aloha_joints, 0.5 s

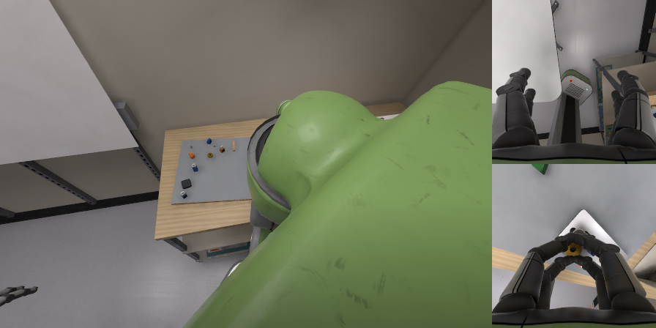R joints 68 -14 55 75 111 158 161, 228 -558 118, 0 0 -100, -47 -88 0, 0, tips 20 -3 145, 18 3 145, -18 3 145, -18 -4 144. L joints 16 -2 73 47 107 163 -148, 515 322 202, 0 0 -100, 52 -85 0, 126, tips 18 74 147, 18 -74 147, -18 -74 147, -18 74 147. Torso joints 805. Base. Head -56 55. Camera 73 -61 781, 32 -47 -82, -83 -56 0
[0.283, -0.041, 1.277, 0.824, 1.868, 2.841, -2.583, 1.00, 0.018, 0.074, 0.147, 0.018, -0.074, 0.147, -0.018, -0.074, 0.147, -0.018, 0.074, 0.147, 1.185, -0.236, 0.963, 1.306, 1.940, 2.764, 2.811, 0.00, 0.020, -0.003, 0.145, 0.018, 0.003, 0.145, -0.018, 0.003, 0.145, -0.018, -0.004, 0.144, 0.805, 0.000, 0.000, 0.000, -0.978, 0.961]

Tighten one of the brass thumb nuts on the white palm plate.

[0.282, -0.040, 1.275, 0.825, 1.868, 2.840, -2.582, 1.00, 0.018, 0.074, 0.147, 0.018, -0.074, 0.147, -0.018, -0.074, 0.147, -0.018, 0.074, 0.147, 1.187, -0.251, 0.989, 1.289, 1.971, 2.731, 2.673, 0.14, 0.019, -0.017, 0.147, 0.018, 0.017, 0.147, -0.018, 0.017, 0.147, -0.018, -0.017, 0.147, 0.805, 0.000, 0.000, 0.000, -0.977, 0.960]
